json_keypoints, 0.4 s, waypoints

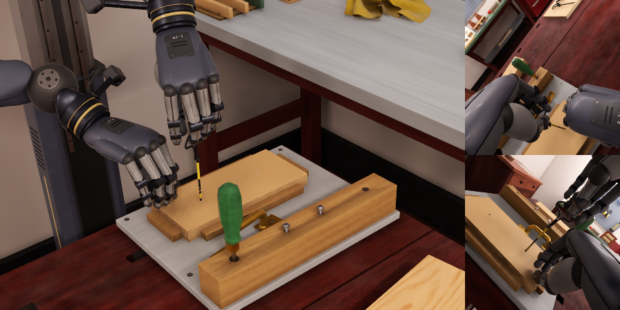R 432 -91 37, 36 14 -92, 87 32 39, 2, tips 15 39 124, 21 56 125, 4 56 125, -12 57 121, -28 58 110. L 457 -67 139, 0 0 -100, -92 40 0, 5, tips 12 -40 121, 22 -56 125, 1 -64 126, -13 -61 122, -28 -62 109. Base. Camera 1217 -511 617, -71 49 -51, 60 80 -6
{"right": {"points": [389.0, -107.7, 147.7, 423.1, -94.5, 32.9, 441.8, -87.7, 41.3], "thumb": [14.7, 39.0, 123.5], "index": [21.4, 55.6, 125.0], "middle": [4.0, 55.5, 125.1], "ring": [-12.0, 56.5, 121.1], "little": [-27.8, 57.6, 109.6]}, "left": {"points": [456.7, -66.6, 259.5, 445.2, -61.6, 139.5, 468.3, -71.7, 139.5], "thumb": [12.1, -40.2, 121.5], "index": [22.5, -56.4, 124.6], "middle": [0.6, -64.4, 125.6], "ring": [-13.2, -61.0, 121.9], "little": [-27.5, -61.6, 109.3]}, "base": [0.0, 0.0, 0.000]}

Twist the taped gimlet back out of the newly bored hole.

{"right": {"points": [387.5, -109.9, 139.9, 414.3, -99.5, 21.9, 447.8, -87.2, 36.9], "thumb": [13.6, 21.9, 126.4]}, "left": {"points": [449.3, -59.8, 278.6, 437.2, -38.4, 158.7, 460.3, -80.8, 158.5], "thumb": [14.3, -25.5, 124.2], "index": [21.5, -68.8, 125.3], "middle": [3.3, -69.0, 124.9], "ring": [-13.0, -69.1, 121.7], "little": [-27.5, -71.5, 109.4]}}
